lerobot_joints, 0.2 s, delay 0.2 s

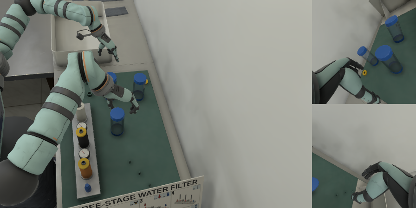R joints 148 57 -96 87 133 -109 109, 544 -119 362, 0 0 -100, 95 -30 0, 50, tips 13 8 105, 17 71 106, 4 70 106. L joints 97 90 -70 102 124 -69 21, 555 289 179, -1 -1 -100, -83 55 0, 53, tips 13 5 104, 13 -86 105, 6 -36 63. Torso joints 169. Base. Camera 462 -525 985, 25 53 -81, 96 -24 14
{"right_j1.pos": 147.6, "right_j2.pos": 57.1, "right_j3.pos": -96.3, "right_j4.pos": 86.8, "right_j5.pos": 133.4, "right_j6.pos": -108.9, "right_j7.pos": 108.7, "right_grip.pos": 62, "right_thumb_x.pos": 13.0, "right_thumb_y.pos": 7.9, "right_thumb_z.pos": 104.6, "right_index_x.pos": 17.4, "right_index_y.pos": 70.6, "right_index_z.pos": 105.6, "right_middle_x.pos": 3.6, "right_middle_y.pos": 70.5, "right_middle_z.pos": 105.5, "left_j1.pos": 97.1, "left_j2.pos": 90.3, "left_j3.pos": -69.7, "left_j4.pos": 102.1, "left_j5.pos": 124.3, "left_j6.pos": -69.3, "left_j7.pos": 21.2, "left_grip.pos": 66, "left_thumb_x.pos": 13.2, "left_thumb_y.pos": 4.9, "left_thumb_z.pos": 104.0, "left_index_x.pos": 13.3, "left_index_y.pos": -85.7, "left_index_z.pos": 104.9, "left_middle_x.pos": 5.5, "left_middle_y.pos": -36.3, "left_middle_z.pos": 62.6, "t1.pos": 169.0, "forward.pos": 0.0, "left.pos": 0.0, "turn_left.pos": 0.0}

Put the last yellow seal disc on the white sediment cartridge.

{"right_j1.pos": 147.6, "right_j2.pos": 57.2, "right_j3.pos": -96.3, "right_j4.pos": 86.8, "right_j5.pos": 133.4, "right_j6.pos": -108.9, "right_j7.pos": 108.7, "right_grip.pos": 62, "right_thumb_x.pos": 13.1, "right_thumb_y.pos": 7.8, "right_thumb_z.pos": 104.6, "right_index_x.pos": 17.3, "right_index_y.pos": 70.6, "right_index_z.pos": 105.7, "right_middle_x.pos": 3.7, "right_middle_y.pos": 70.4, "right_middle_z.pos": 105.6, "left_j1.pos": 96.2, "left_j2.pos": 78.8, "left_j3.pos": -72.3, "left_j4.pos": 89.3, "left_j5.pos": 114.7, "left_j6.pos": -65.8, "left_j7.pos": 30.4, "left_grip.pos": 40, "left_thumb_x.pos": 12.9, "left_thumb_y.pos": -7.3, "left_thumb_z.pos": 95.2, "left_index_x.pos": 12.9, "left_index_y.pos": -72.9, "left_index_z.pos": 97.8, "left_middle_x.pos": 5.5, "left_middle_y.pos": -36.1, "left_middle_z.pos": 62.8, "t1.pos": 168.9, "forward.pos": 0.0, "left.pos": -0.1, "turn_left.pos": 0.0}
